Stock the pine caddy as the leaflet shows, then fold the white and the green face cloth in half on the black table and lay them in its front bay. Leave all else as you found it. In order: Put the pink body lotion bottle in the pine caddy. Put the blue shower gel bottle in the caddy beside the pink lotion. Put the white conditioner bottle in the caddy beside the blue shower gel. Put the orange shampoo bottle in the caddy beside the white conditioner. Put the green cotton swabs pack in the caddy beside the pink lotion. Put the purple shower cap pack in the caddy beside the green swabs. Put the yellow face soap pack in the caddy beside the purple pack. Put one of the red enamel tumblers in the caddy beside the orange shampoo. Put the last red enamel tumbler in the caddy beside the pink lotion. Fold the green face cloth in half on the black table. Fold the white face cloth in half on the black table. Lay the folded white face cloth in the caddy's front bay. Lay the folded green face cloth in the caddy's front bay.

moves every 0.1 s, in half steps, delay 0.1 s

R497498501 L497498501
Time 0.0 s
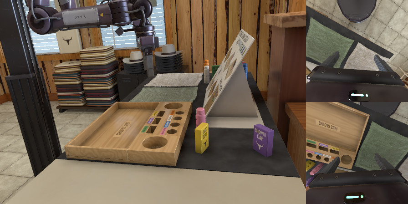C520 R493546468500600500486500599110e403492480 L481533557500600500486500599110e396491586

B502499497
B508496489
B516492477
B524488466
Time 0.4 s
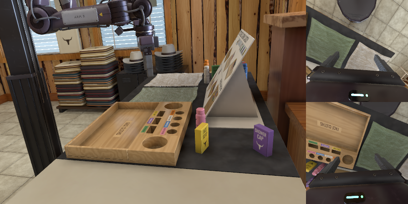C520 R493545465500600500489500599110e403492479 L483532555500600500489500599110e398491585

B531485457
B537482448
B542479441
B545476436
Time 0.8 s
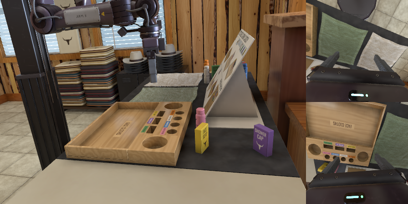C520 R498546442500600500503500600110e410492470 L501533533500600500503500600110e418490577

B547475432
B548474430
B548474430
B547475432
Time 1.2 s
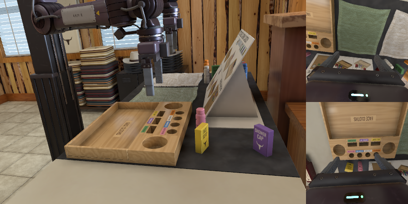C520 R497546405500600500527500596110e419492451 L522533491500600500527500596110e455491551

B545477436
B541479441
B536481448
B530484457
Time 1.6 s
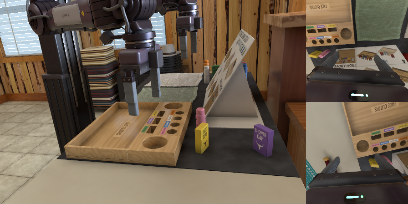C520 R491546376500600500544500590110e423492436 L531533457500600500544500590110e476491528

B524488467
B516493477
B508497487
hold
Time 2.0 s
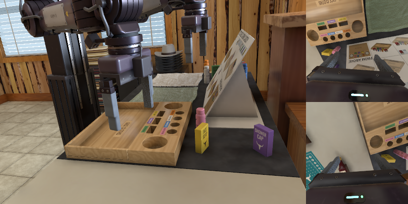C520 R487546364500600501551500586110e423492431 L533533442500600501550500586110e483491519

hold
hold
L501500498
hold
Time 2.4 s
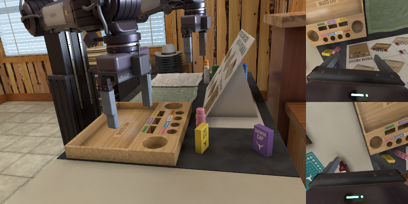C520 R486546365500600500551500586110e423492430 L532533443500600500551500586110e483491518

hold
hold
hold
hold
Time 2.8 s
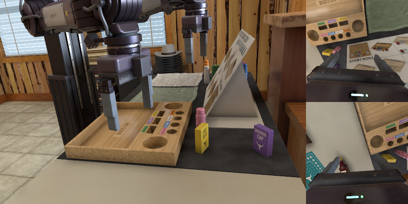C520 R486546365500600500551500586110e423492430 L533533442500600500551500586110e484491518

hold
R502500505500498500500 L504500512
R506500507500494500497 L508502523500498500496
R510500513500492500500 L511504537500494500500
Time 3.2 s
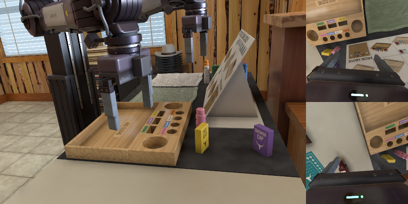C520 R487546365500600500549500587110e424492430 L534533444500600500550500586110e483491519

R512502518500488500500 L517504550499494497491
R515502521500484500494 L522504565499492497500
R518504524500482500492 L526508577499490497494
R524506527498478499500 L529510585499490497500
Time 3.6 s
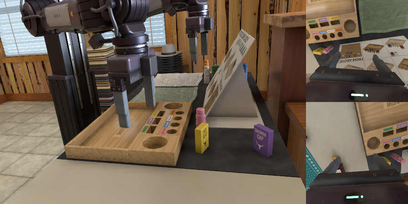C520 R490547369500600500540500591099e424492430 L538534455501600500545500589096e481492524

R527506530498476499495 L533510590499490497495
R528506533500474500500 L532508592501488498500
R532506534500472500495 L532510594501488498494
R532508534500472500500 L532510592499488497500
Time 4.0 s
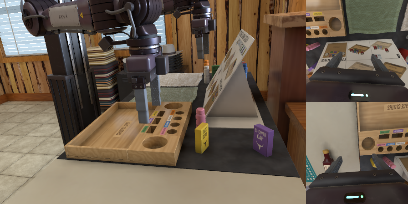C520 R497549376500600500519500598089e424492429 L546537478503600499537500593084e472492533

R530508533501472498495 L532510592499488497495
R530506533501474498500 L531510592501490498500
R530508533500474500495 L531508592501490498495
R530508533500472500500 L532508592499488497500
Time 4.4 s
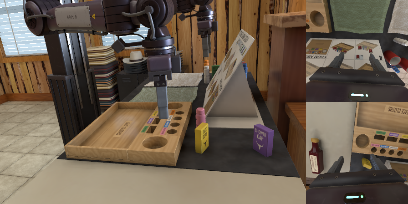C520 R504551383500600500501500600079e426492429 L552539496504600499530500595074e468491534

R530508533500472500495 L533510590500488496494
R530508533500474500500 L533510590501488496500
R528508533500472500496 L532508592501488498495
R531506531501472498500 L532508592499490497500
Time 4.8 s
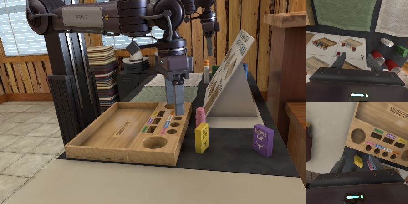C520 R511553390499600500480500598070e429491427 L560541516506600499521500598063e467491531

R531506531501474498495 L534510589500490496494
R530506533500472500500 L542512583500492494500
R528508533500472500495 L555512580500494494496
R528508533500472500500 L569514566500498489500
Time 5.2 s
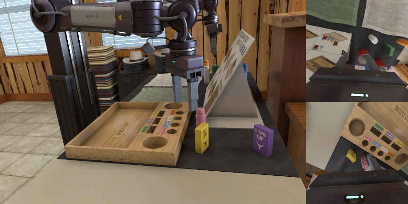C520 R518555398500600500457500590060e434490425 L571544538510600498514501599053e476492527

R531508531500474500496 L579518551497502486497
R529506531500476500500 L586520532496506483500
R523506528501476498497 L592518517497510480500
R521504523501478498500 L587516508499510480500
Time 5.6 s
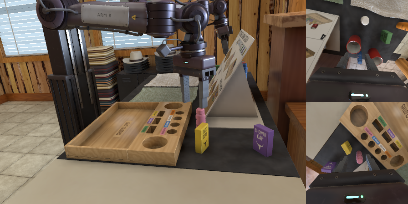C520 R525557405500600499440500580053e439489423 L590549546521598495518502598050e490491528

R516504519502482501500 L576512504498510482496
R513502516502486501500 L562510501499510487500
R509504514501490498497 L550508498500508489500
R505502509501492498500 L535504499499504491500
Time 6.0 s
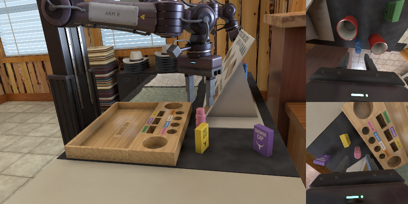C520 R529558409500600500431500572050e442488423 L606553547531595492525500597046e501488531

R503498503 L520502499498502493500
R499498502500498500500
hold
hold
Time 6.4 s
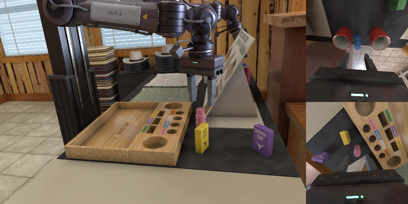C520 R530558409500600500429500571050e443487423 L608553546533594491526500597046e503487531

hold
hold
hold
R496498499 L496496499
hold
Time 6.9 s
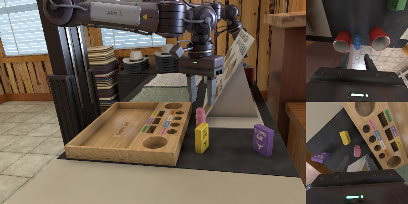C520 R530558409500600500429500571050e443487423 L608553546533594491526500597046e503487531

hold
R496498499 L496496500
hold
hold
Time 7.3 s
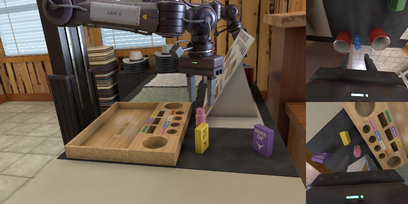C520 R529558409500600500429500571050e443487423 L608553547533594491526500597046e503487531

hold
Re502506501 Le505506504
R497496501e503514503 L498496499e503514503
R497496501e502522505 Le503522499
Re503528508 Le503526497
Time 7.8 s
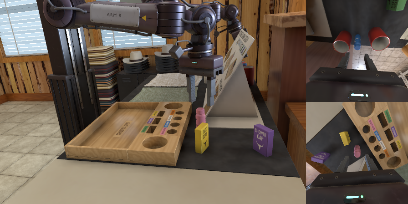C520 R529558409500600500429500571050e442491424 L608553547533594491526500597046e502490531

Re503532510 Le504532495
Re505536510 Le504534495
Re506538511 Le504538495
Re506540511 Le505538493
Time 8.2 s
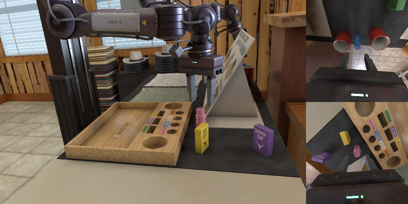C520 R529558409500600500429500571050e442499426 L608553547533594491526500597046e502498530

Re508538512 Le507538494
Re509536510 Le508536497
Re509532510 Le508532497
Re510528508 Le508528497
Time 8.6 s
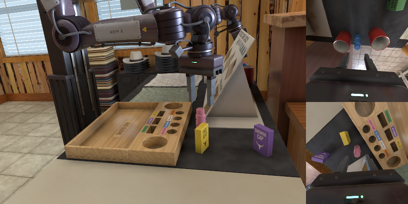C520 R529558409500600500429500571050e443507430 L608553547533594491526500597046e503506528

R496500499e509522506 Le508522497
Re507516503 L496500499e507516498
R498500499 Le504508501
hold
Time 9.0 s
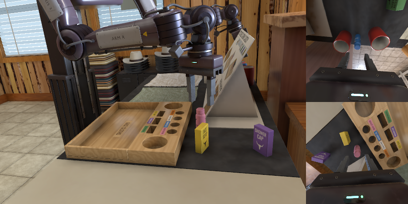C520 R529558409500600500429500571050e444511431 L608553546533594491526500597046e503510527

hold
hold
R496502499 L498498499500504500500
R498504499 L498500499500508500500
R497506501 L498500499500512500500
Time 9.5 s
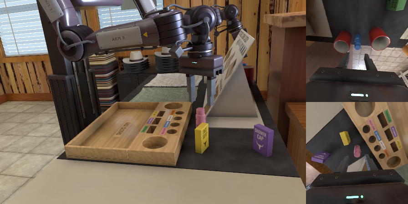C520 R529558409500600500429500571050e444511431 L608553546533594490527500596046e504510527

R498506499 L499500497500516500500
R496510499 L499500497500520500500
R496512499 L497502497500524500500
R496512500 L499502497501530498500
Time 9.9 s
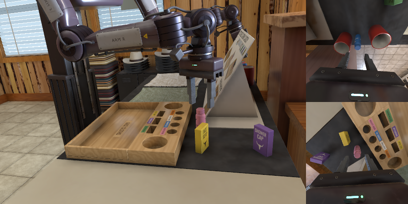C520 R529560409500600500429500571050e444511430 L608553546531594487538501592046e506509527

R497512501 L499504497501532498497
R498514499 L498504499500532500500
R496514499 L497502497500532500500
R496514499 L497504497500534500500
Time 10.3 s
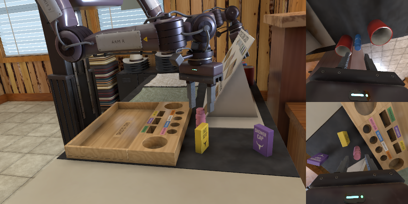C520 R529563409500600500429500571050e443511429 L609555546528594480559500581046e510507526

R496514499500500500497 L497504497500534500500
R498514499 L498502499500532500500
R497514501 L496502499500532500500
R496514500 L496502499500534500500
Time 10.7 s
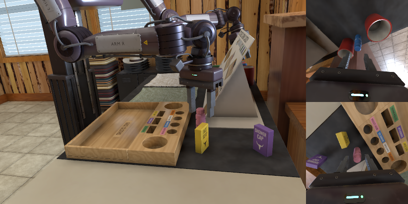C520 R529567409499600500429500571047e442511428 L609556545521594473579500561043e516504529

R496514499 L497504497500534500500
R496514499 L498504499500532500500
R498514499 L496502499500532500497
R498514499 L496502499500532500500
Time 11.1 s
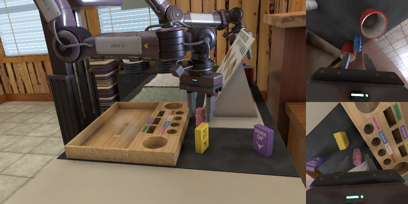C520 R529570409499600500429500571047e442511426 L609558545513594468592500538043e522500533

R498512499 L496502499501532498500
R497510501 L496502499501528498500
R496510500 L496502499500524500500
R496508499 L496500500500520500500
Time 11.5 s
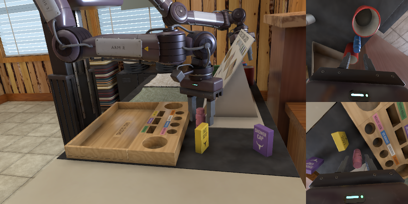C520 R529573409500600500429500571047e442511426 L609559545507594466598500518040e524498536

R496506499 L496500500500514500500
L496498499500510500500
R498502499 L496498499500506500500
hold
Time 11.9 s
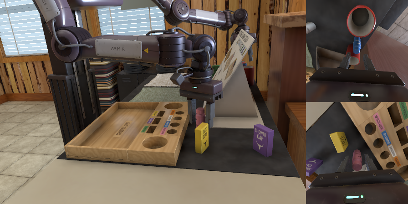C520 R529575409499600500429500571047e442511425 L609559545502594466600500506040e527495539

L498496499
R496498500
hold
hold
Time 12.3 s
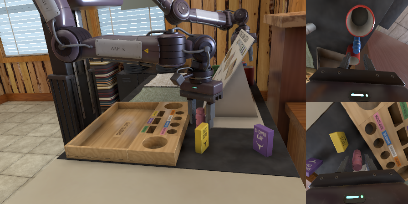C520 R529575409499600500429500571047e442511425 L609559545502594466600500505040e527495539

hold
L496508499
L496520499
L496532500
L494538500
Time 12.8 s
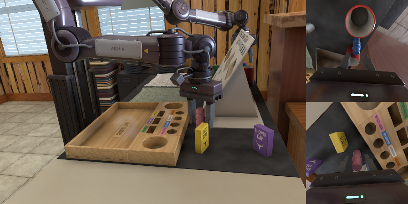C520 R529575409499600500429500571047e442511425 L609562545502594466600500505040e527495540

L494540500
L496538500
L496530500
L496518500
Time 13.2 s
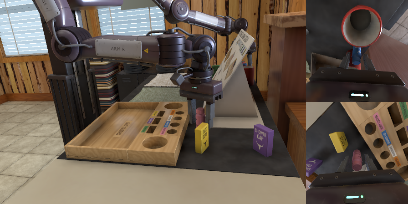C520 R529575409500600500429500571047e442511425 L608571545501594466600500505040e527494544

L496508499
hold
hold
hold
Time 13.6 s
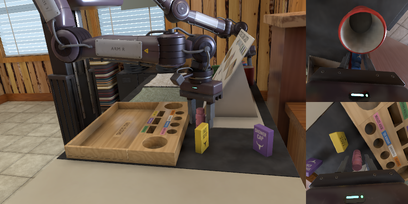C520 R529575409500600500429500571047e442511425 L608574545502594466600500505040e527493545

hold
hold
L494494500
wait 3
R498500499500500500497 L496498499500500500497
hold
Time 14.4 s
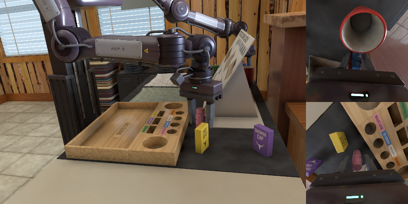C520 R529575409499600500429500571047e442511425 L608574545502594466600500505040e527494545

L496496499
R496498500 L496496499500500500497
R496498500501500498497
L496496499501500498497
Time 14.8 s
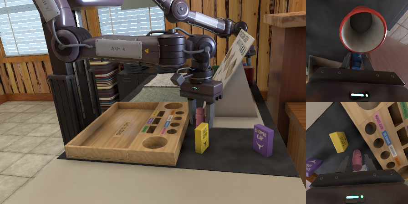C520 R529575409499600500429500571044e442511425 L608574545501594466600500505034e527494545

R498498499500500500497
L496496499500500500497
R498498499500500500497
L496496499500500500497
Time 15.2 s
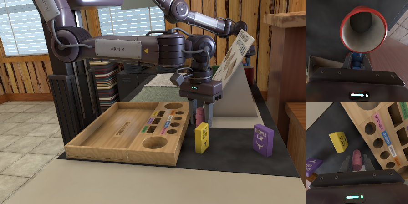C520 R529575409500600500429500571038e442511425 L608574545502594466600500505028e527494545

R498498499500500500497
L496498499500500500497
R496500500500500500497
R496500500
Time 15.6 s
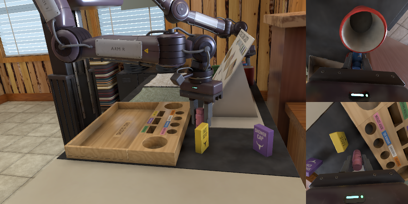C520 R529575409500600500429500571029e442511425 L608574545502594466600500505027e527494545

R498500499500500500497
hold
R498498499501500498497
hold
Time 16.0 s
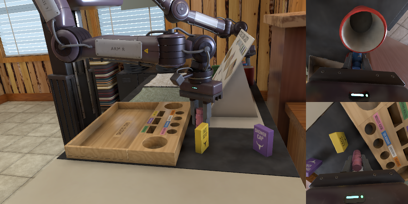C520 R529575409499600500429500571027e442511425 L608574545502594466600500505026e527494545

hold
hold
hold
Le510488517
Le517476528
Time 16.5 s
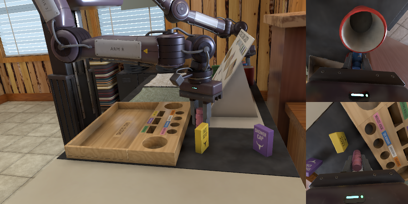C520 R529575409500600500429500571027e442511425 L608574545502594466600500505027e527494545

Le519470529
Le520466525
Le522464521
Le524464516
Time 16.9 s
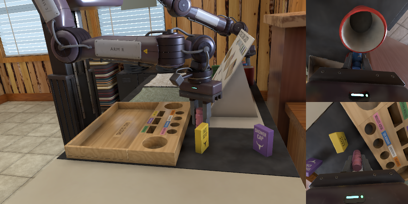C520 R529575409500600500429500571027e442512425 L608574545502594466600500505027e532486552

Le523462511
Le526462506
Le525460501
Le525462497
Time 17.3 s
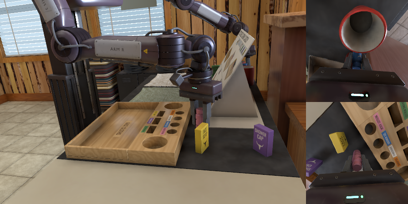C520 R529575409500600500429500571027e442512425 L608574545502594466600500505027e537478554

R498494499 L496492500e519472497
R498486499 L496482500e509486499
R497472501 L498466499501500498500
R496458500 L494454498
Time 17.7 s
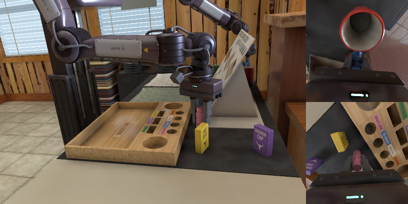C520 R529573409500600500429500571027e442512426 L608572545502594466600500505026e539475554

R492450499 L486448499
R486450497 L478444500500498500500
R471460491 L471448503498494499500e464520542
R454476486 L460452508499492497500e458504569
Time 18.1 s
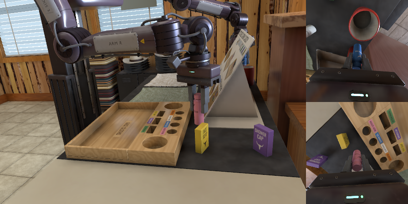C520 R527563409500600500429500571027e441512430 L606561546503594466600500506026e533480560

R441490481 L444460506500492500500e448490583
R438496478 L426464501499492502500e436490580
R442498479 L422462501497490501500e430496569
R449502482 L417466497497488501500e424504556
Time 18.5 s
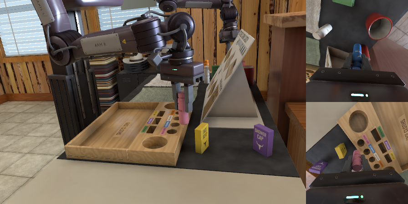C520 R515560404500600500429500571027e434514435 L593553547505594467599500513026e520479577

R460506486 L413474492498486499500e418512543
R475512492 L408482483500486500500e415520529
R489514496 L406488476500486500500e417522519
R494512498499500502500 L409494468500488500500e423506521
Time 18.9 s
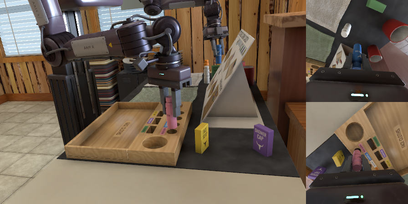C520 R508563402500600500429500571027e428515437 L571548544509594467597500525026e496483589

L412498461500488500500e434480530
L419500449500492500500e453464533
L423502439500496500500e472464528
L431504430e485484511
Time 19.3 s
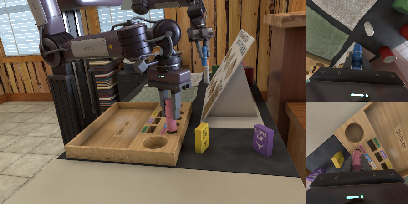C520 R507563402499600500429500571027e428515436 L555548535511594468595499531026e485479594

L439508420e497506497
L448508415497504501500
L451508416497506501500
L455506422500506500500
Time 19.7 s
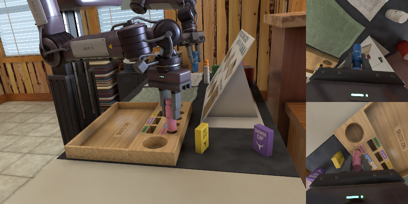C520 R508564402499600500429500571027e428515436 L543550517510594467595500530026e484479594

L460506428
L464506439500504500500
L470504451498504499500
L479502466
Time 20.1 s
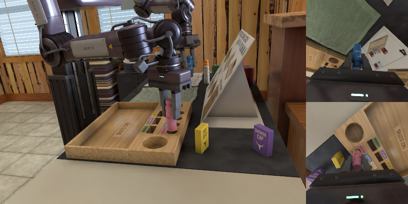C520 R508563402499600500429500571027e427515436 L535552502509594467596500527026e490484590

L485500477500502500500
L492500488
L495500496
hold
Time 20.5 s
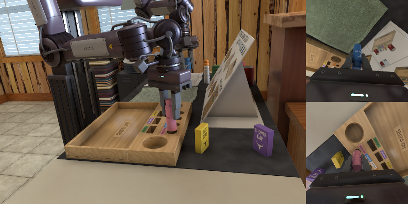C520 R508564402499600500429500571027e427515436 L532552498509594467597500526026e491487587

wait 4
L499500502
hold
hold
R499504502
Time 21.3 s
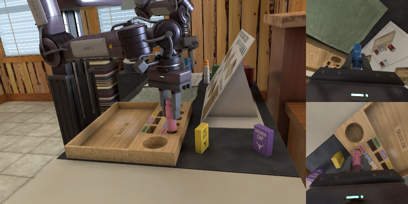C520 R508563402499600500429500571027e427515436 L533553498509594467597500526026e491487587

R499508502
R497508501
R497506501
R497508501
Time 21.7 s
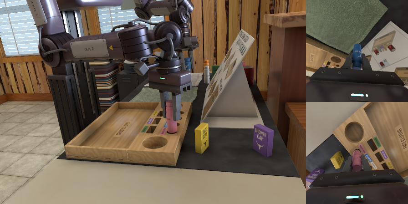C520 R508565402499600500429500571027e427515435 L533553498509594467597500526026e491487587

R498508499
R498508499
R498506499
hold
